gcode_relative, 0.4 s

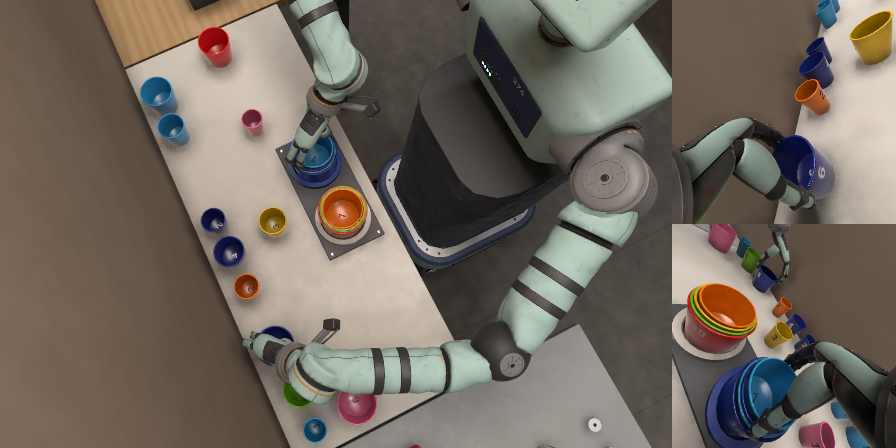R 437 -95 98, -1 -1 -100, 94 35 -1, 75, tips 12 -7 104, 18 80 105, 3 80 105. L 665 213 66, 0 0 -100, -74 67 0, 69, tips 13 2 105, 18 -80 106, 3 -79 105. Base. Camera 546 258 1050, -9 -20 -98, -90 44 -1

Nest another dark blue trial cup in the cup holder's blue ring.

T1 G91 G1 X0.0 Y-0.1 Z2.6 A0.0 B0.0 C0.0 S72.8
T1 M100 (thumb) 0.0 -3.3 0.1
T1 M100 (index) 0.1 4.2 -0.5
T1 M100 (middle) -0.1 1.8 -0.1
T2 G91 G1 X-2.1 Y-3.1 Z13.1 A0.0 B0.0 C0.0 S53.5
T2 M100 (thumb) 0.6 -5.1 0.6
T2 M100 (index) 0.0 1.1 -0.1
T2 M100 (middle) -0.1 -1.0 -0.4
